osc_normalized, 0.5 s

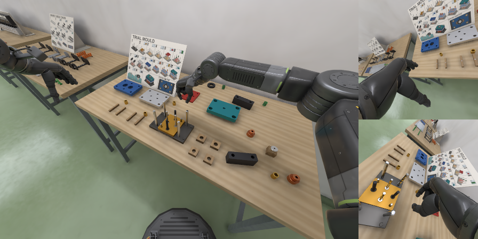R 579 -22 130, 3 2 -100, 64 77 3, 11, tips 15 28 124, 15 65 126, 6 43 74, -10 41 66, -21 39 59. L 512 440 227, 1 0 -100, -100 -1 -1, 96, tips 15 12 123, 21 -106 124, 4 -106 125, -13 -107 122, -28 -104 102. Base. Head 0 46. Camera 83 1 528, 67 0 -74, 0 -100 0

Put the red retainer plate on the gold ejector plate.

[0.038, 0.005, -0.022, -0.001, 0.010, 0.000, 0.78, 0.000, 0.000, 0.000, 0.000, 0.000, 0.000, 0.000, 0.000, 0.000, 0.000, 0.000, 0.000, 0.000, 0.000, 0.000, 0.042, 0.006, -0.022, -0.001, 0.010, 0.000, -1.00, 0.000, 0.000, 0.000, 0.000, 0.000, 0.000, 0.000, 0.000, 0.000, 0.000, 0.000, 0.000, 0.000, 0.000, 0.000, 0.630, 0.120, -0.018, 0.000, 0.000]
